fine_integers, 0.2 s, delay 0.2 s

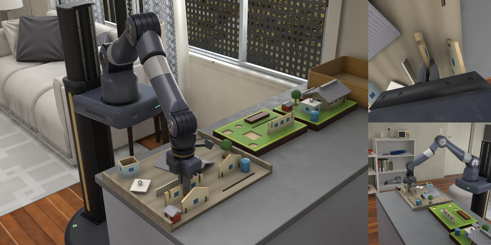R 591 -237 40, 0 -1 -100, 99 -15 0, 5. Base. Camera 1328 -1075 822, -59 68 -44, 76 64 -3
59067,-23743,4000,23847,20399,-95,530,0,0,0

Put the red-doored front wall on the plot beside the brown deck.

59095,-23674,4669,23842,20397,-84,6,-1,6,-1
